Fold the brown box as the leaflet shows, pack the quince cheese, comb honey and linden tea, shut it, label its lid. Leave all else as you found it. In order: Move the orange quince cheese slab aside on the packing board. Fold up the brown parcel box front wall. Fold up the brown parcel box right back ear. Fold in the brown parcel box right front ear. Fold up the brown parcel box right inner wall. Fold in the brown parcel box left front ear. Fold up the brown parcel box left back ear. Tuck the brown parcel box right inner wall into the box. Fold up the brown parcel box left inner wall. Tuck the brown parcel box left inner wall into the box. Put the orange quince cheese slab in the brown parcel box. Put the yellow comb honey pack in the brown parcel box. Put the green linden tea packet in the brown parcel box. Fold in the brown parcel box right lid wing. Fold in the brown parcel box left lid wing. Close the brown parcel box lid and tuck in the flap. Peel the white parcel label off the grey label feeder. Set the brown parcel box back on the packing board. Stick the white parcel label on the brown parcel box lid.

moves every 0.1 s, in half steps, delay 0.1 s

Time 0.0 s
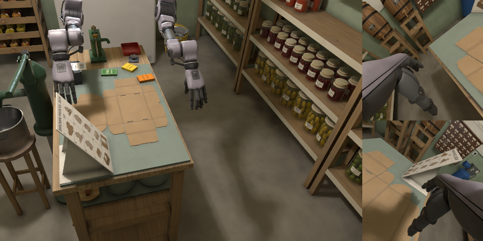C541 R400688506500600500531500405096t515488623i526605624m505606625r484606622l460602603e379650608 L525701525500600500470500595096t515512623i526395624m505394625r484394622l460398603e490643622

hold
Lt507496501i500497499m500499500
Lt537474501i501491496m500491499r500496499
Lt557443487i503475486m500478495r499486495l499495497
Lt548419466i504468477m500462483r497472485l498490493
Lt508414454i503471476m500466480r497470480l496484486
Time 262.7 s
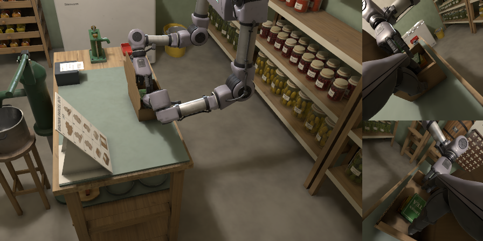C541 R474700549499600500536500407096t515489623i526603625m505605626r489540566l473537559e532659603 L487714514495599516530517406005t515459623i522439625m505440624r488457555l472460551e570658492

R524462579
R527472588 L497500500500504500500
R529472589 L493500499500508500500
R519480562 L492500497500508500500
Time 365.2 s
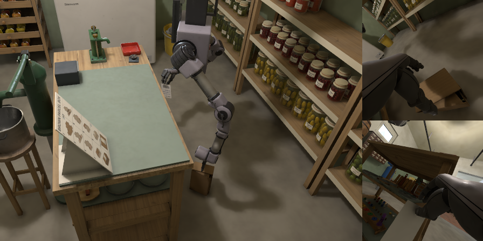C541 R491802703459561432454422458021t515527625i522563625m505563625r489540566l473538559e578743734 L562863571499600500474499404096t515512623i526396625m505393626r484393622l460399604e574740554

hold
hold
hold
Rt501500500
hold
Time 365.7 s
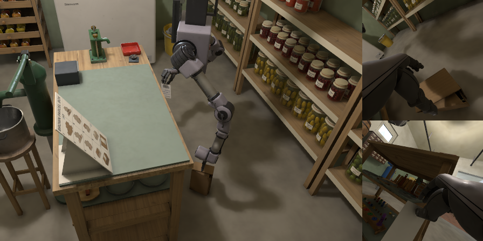C541 R491802703459561432454422458022t514527624i522563625m505563625r489540566l473538559e578743734 L562863571499600500474499404096t515512623i526396625m505393626r484393622l460399604e574740554

Rt501501500
hold
hold
hold
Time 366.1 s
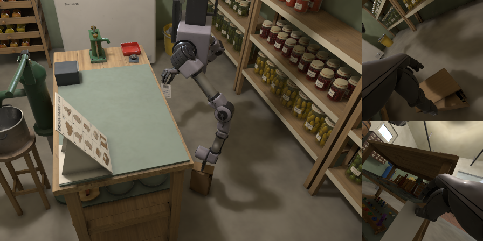C541 R491802703459561432454422458021t515527624i522563625m505563625r489540566l473538559e578743734 L562863571499600500474499404096t515512623i526396625m505393626r484393622l460399604e574740554

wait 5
Rt499500500
hold
hold
hold
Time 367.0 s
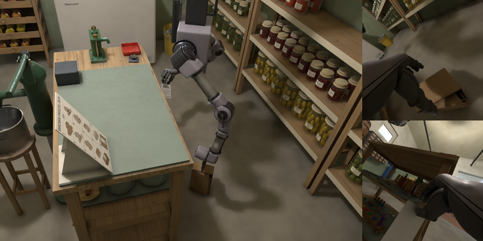C541 R491802703459561432454422458021t515528624i522563625m505563625r489540566l473538559e578743734 L562863571499600500474499404096t515512623i526396625m505393626r484393622l460399604e574740554

hold
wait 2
Rt501500500
hold
Rt501500501
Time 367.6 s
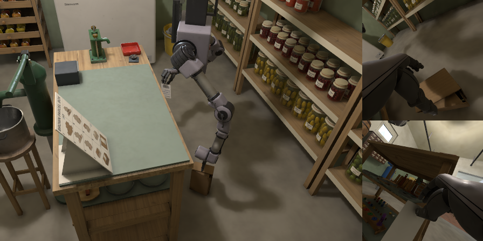C541 R491802703459561432454422458021t515528624i522563625m505563625r489540566l473538559e578743734 L562863571499600500474499404096t515512623i526396625m505393626r484393622l460399604e574740554

L500502500
L496508496500502500500
L493516493500504500500
L490520490501504499500
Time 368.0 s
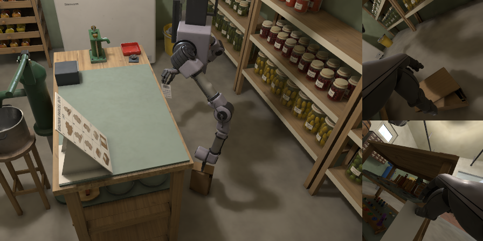C541 R491802703459561432454422458021t515527625i522563625m505563625r489540566l473538559e578743734 L561864571499600500473499404096t515512623i526396625m505393626r484393622l460399604e573741554

Rt499500499 L492522491501504499500
L494528494
L499536499
Rt500499500 L500540500
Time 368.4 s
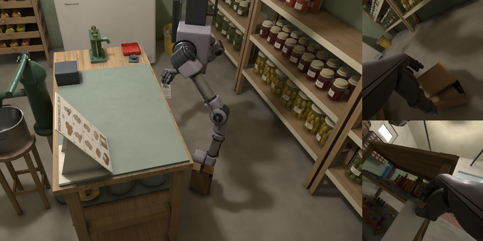C541 R491802703459561432454422458021t515528624i522563625m505563625r489540566l473538559e578743734 L560870569500600500470500404096t515512623i526396625m505393626r484393622l460399604e568746555

L500540500
L500538500
L500536500
L500524500
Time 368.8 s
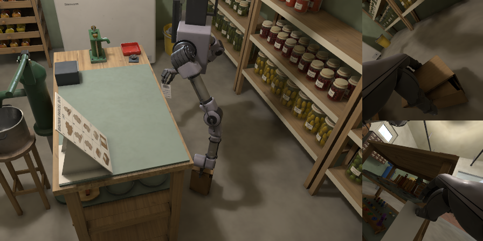C541 R491802703459561432454422458021t515527624i522563625m505563625r489540566l473538559e578743734 L560878569500600501471501404096t515512623i526396625m505393626r484393622l460399604e561753559

hold
hold
Lt500492502i500501500m500502499r500502500l500502501
Lt500489502m500505500r500505500l501504502
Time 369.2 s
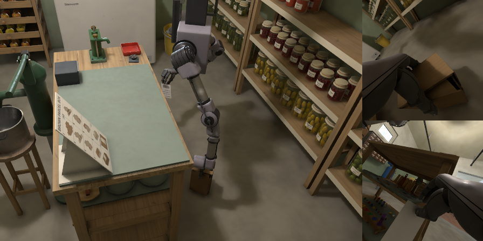C541 R491802703459561432454422458021t515527625i522563625m505563625r489540566l473538559e578743734 L560880570500600501471500404096t515512623i526396625m505394626r484394622l461399604e558756560

Lt500494502r500505500l501504502
Lt500497501m500505500r500505500
Rt500501500 L500502500m500504500r500505500l500499500
L500502500m500504500r500505500
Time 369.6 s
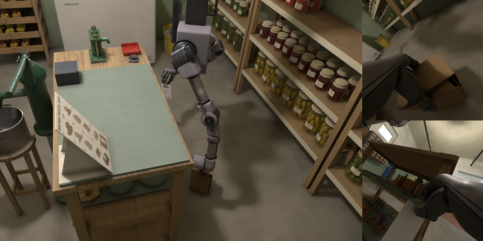C541 R491802703459561432454422458021t515527625i522563625m505563625r489540566l473538559e578743734 L560880570500600500471500404094t515508624i525399626m505400625r484400622l462404606e558756560

Lm500505500r500505500
Lr500505500l500499499
Lm500505500r500505500l500498499
Lm500505500r500505500l499496498
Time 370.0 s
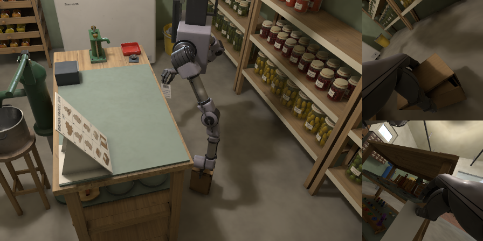C541 R491802703459561432454422458020t515528624i522563625m505563625r489540566l473538559e578743734 L560880570500600500471500404091t515508624i525399626m505405625r485407622l461403606e558756560

Rt500499500 Lm500505500r500505500
Lm500505500r500505500l499497499
Lm500505500r500501500
Rt501500500 Lt500496501m500500499r500497500
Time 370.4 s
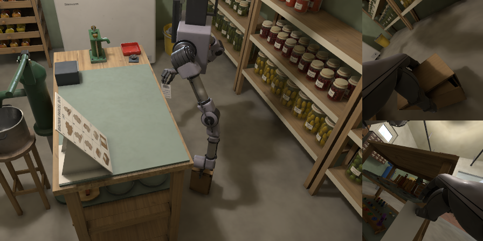C541 R491802703459561432454422458021t515527624i522563625m505563625r489540566l473538559e578743734 L560880570500600500471500404088t515508624i525399626m505411625r485411621l460398603e558756560

Lt500488502i500501500m500501499l500501501
Lt500480503i500505502m500504500r500498500l500501501
Lt500476502i500508502m500506500r500502500
Lt500484501i500508502m500507500
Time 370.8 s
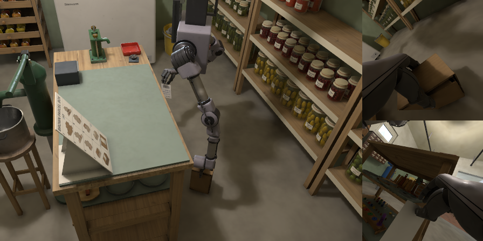C541 R491802703459561432454422458021t516527625i522563625m505563625r489540566l473538559e578743734 L560880569500600500471500404076t515497626i525402627m505411625r485409621l461400605e558756560

Lt500489500i500508501m500510499r500503500l500502501
Rt499501500 L500502503m500510499r500503500
Li500508501r500501500l500501501
Lt500486501i500505501r500499500
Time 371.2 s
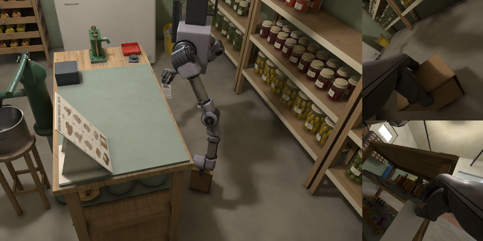C541 R491802703459561432454422458021t515528625i522563625m505563625r489540566l473538559e578743734 L560880570500600501471501404072t515497625i525405627m505414625r486412621l461403606e558756560

L499502499
Li500504500m500506499l499499499
hold
Rt500499500 L500500500l499497499
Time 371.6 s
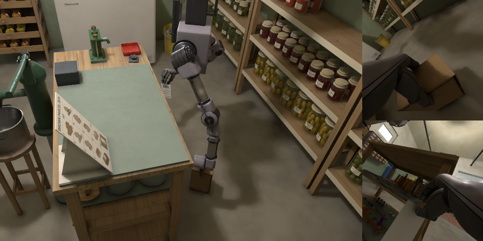C541 R491802703459561432454422458020t515528625i522563625m505563625r489540566l473538559e578743734 L560880570500600501471501404073t515497625i525405627m505414625r485411621l461403606e558756560

Li500505501l502508504
hold
Li500504500l500499500
Lt501485500i500504500l500501500
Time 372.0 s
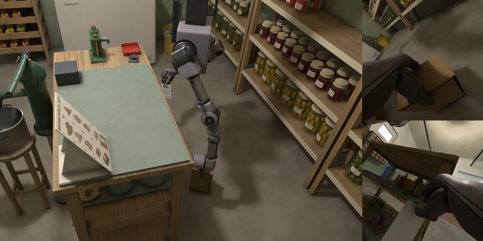C541 R491802703459561432454422458021t515527625i522563625m505563625r489540566l473538559e578743734 L560880570500600501471500404072t515497625i525406628m505414625r485411621l463409608e558756560

hold
hold
R500498500 L499498499
R500492500t501500500e500492500 L499492499e501490499
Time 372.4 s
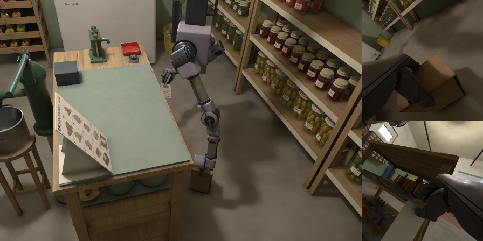C541 R491802703459561432454422458021t515527625i522563625m505563625r489540566l473538559e578743734 L560880570500600501470500404072t516498625i525407628m505415625r485411621l463410609e558756560

R500484500e500484500 L500484500e500482500
R500476500e499476499 L500476500e500474500
R500472500t500501500e499470499 L500470500t499484501i501502500m500504500l499499500e500470500
R500466500e499464499 L500462500i501502500l499499500e501462499
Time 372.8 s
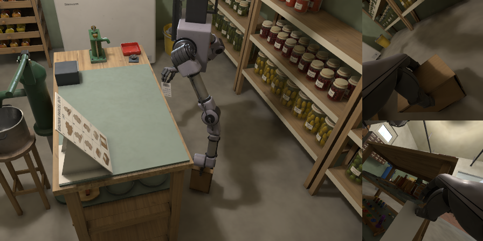C541 R491798703459561432454422458021t515527625i522563625m505563625r489540566l473538559e578740734 L560876570500600500471500404071t516498625i525407628m505416625r485411621l463410609e558753560

R500458500e500458500 L501454499i501502500l498500500e504454499
R500452500e501454501 L501450499i501502500l498500500e509450497
R500446500e504450504 L501446499i501502500l498500500e514446495
R501450499e504452504 L500450500i501502500l498500500e510450496
